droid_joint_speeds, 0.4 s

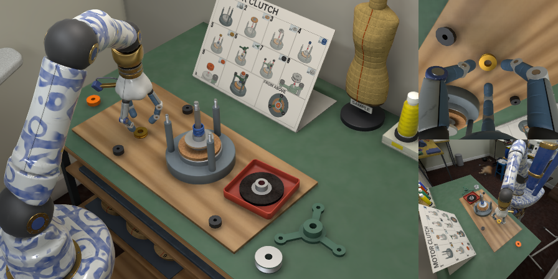R joints 2 29 33 102 -19 55 21, 479 180 859, 0 0 -100, 96 30 0, 48, tips 0 -32 146, 28 16 146, -27 16 146. Torso joints 426. Base. Camera -227 -881 1872, 50 56 -66, 71 -70 -5

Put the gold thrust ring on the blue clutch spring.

[-0.02, 0.03, -0.02, 0.03, -0.02, -0.05, 0.02, 0.66, 0.000, 0.000, 0.000, 0.000, 0.000, 0.000, 0.000, 0.000, 0.000, 0.000, 0.000, 0.000, 0.000]
